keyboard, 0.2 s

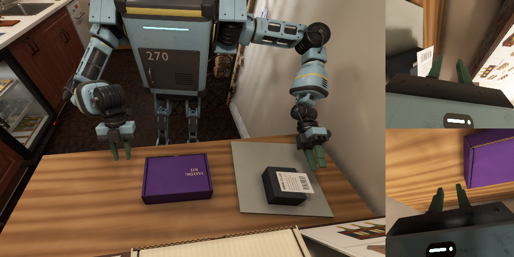R -235 515 334, 3 91 -41, 99 1 11, 30. L 439 514 304, -5 28 -96, -1 -96 -28, 34. Base. Camera 1495, 2 74 67, 100 -2 0

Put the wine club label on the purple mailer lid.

L> d19 f21 s2 k1 e1
